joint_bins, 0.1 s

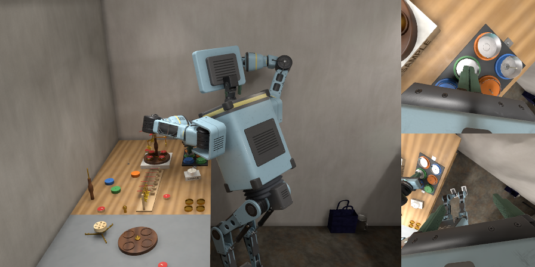R joints 25 137 36 117 144 -89 43, 342 -265 1187, 0 0 -100, 0 -100 0, 110. L joints 123 23 -109 121 62 -72 91, 442 43 848, 35 -9 -93, -26 -97 0, 1. Torso joints 391. Base. Camera -1080 1307 1779, 69 -62 -38, -68 -74 -3

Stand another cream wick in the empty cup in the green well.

128 128 128 128 128 128 128 255 128 128 128 128 128 128 128 42 128 128 128 128
